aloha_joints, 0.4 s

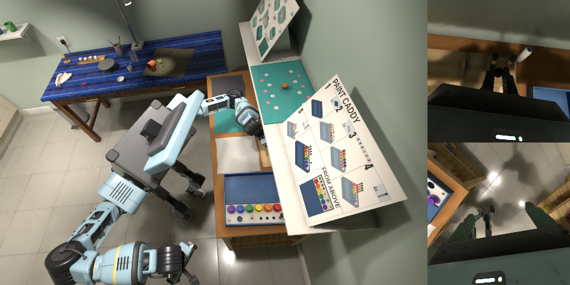R joints 8 131 37 105 126 -84 35, 469 -334 233, 0 0 -100, 0 -100 0, 110. L joints 93 60 -49 119 40 -96 67, 581 383 130, 63 31 -71, 43 -90 -2, 17. Torso joints 305. Base. Camera 672 -261 1127, -35 41 -84, 87 48 -12
[1.617, 1.056, -0.848, 2.083, 0.692, -1.676, 1.168, 0.15, 0.131, 2.285, 0.640, 1.836, 2.194, -1.467, 0.617, 1.00, 0.305, 0.000, 0.000, 0.000]

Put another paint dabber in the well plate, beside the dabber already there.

[1.649, 0.983, -0.893, 2.111, 0.652, -1.672, 1.156, 0.11, 0.129, 2.284, 0.639, 1.837, 2.193, -1.465, 0.618, 1.00, 0.306, 0.000, 0.000, 0.000]
